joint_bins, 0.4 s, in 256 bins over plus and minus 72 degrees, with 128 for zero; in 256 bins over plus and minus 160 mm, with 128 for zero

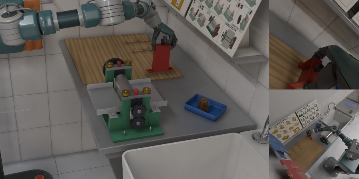R joints 101 12 -115 63 77 -53 63, 733 -3 1004, 0 0 -100, 100 -4 0, 69, tips 15 3 125, 23 87 126, 6 87 125, -10 41 59, -21 40 53. Torso joints 721. Base. Camera -19 -1477 1739, 33 79 -51, 93 -36 6

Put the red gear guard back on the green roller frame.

128 128 128 128 128 128 128 143 128 128 128 128 128 128 128 128 128 127 129 126 128 130 126 128 128 128 128
